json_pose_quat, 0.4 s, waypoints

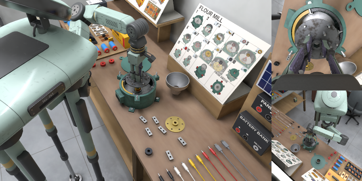R 451 -181 945, 0 0 -100, 100 1 0, 25. Base. Camera -224 -598 1651, 59 38 -71, 53 -85 0
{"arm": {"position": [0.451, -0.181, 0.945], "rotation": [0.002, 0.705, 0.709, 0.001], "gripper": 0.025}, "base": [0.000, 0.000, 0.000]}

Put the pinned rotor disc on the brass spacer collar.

{"arm": {"position": [0.452, -0.180, 0.939], "rotation": [0.002, 0.704, 0.710, 0.001], "gripper": 0.000}}
